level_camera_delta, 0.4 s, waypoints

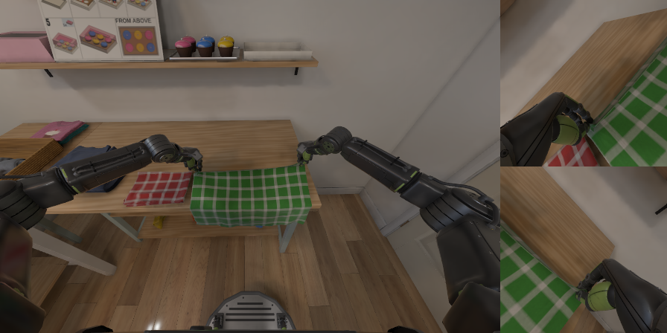R 219 498 509, 1 100 1, -28 -1 96, 0, tips 17 42 124, 22 51 126, 8 48 125, -12 47 122, -27 49 109. L -222 499 471, 0 100 1, -20 1 -98, 0, tips 16 -47 122, 27 -54 126, 4 -52 125, -12 -47 122, -27 -49 109. Base. Head 0 46. Camera 1430, 0 71 70, 100 0 0

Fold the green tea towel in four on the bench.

R500504506499500500500t502533482i496479490m498490495r500501500l500500500 L499504506499500500500t503476486i493518492m501507496r500500500l500500500 B571502500
